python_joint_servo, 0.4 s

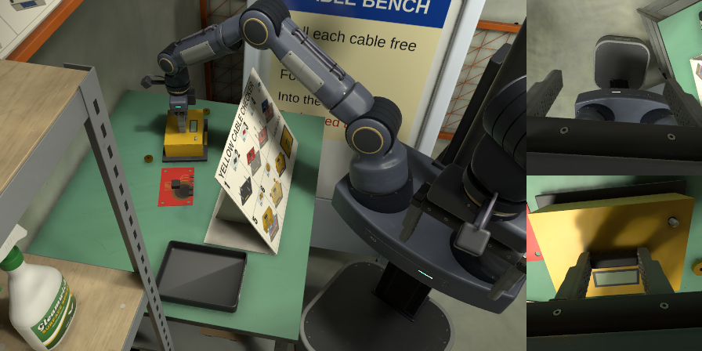R joints 72 40 -5 65 -3 56 -30, 194 -735 82, -1 0 -100, -70 -71 0, 49. L joints -32 25 3 54 -19 111 29, 437 90 510, 0 0 -100, 0 -100 0, 110. Torso joints 576. Base. Camera 828 98 987, -52 -42 -74, -66 75 4
right.servo_j([1.262, 0.696, -0.086, 1.127, -0.046, 0.986, -0.519])
right.gripper.move(0.049)
left.servo_j([-0.554, 0.438, 0.056, 0.950, -0.332, 1.942, 0.515])
left.gripper.move(0.110)
torso.move(0.576)
base.move(0.000, 0.000, 0.000)

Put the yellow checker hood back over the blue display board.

right.servo_j([1.261, 0.699, -0.088, 1.125, -0.047, 0.985, -0.513])
right.gripper.move(0.064)
